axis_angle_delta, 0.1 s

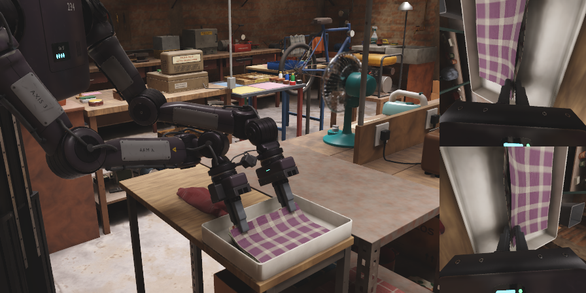R 527 -21 43, 35 -34 -87, 62 -62 49, 10. L 638 86 48, 35 -35 -87, -61 61 -49, 9. Base. Camera 631 -893 526, -16 94 -30, 99 16 -3

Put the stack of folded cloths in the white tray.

right position: -0.2 0.1 0.1; rotation: 0.40 0.92 0.00 0.6; gripper: 2.6
left position: -0.2 0.2 -0.1; rotation: 0.25 0.97 0.01 0.6; gripper: 2.6
base: 0.0 0.0 0.0
